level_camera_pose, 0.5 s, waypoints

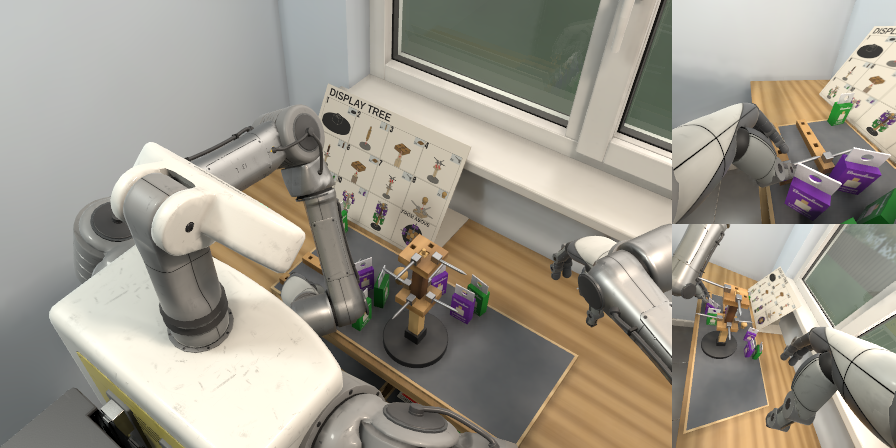R 346 839 633, 0 100 0, -18 0 98, 82, tips 11 2 134, 26 99 135, 7 100 135, -11 43 71. L -87 1126 878, 39 78 49, 78 0 -63, 9, tips 16 -33 135, 16 -68 136, 7 -47 80, -11 -43 71. Base. Camera 1192, -3 72 69, 100 5 0
R586710408500600500482500598082t500500500i500500500m500500500r500500500 L478781470539578549578500437009t500500500i500500500m500500500r500500500 B500500500

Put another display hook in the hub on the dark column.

Rt500499500 L478787470539578549578500437009t500499500i500502500r500500499
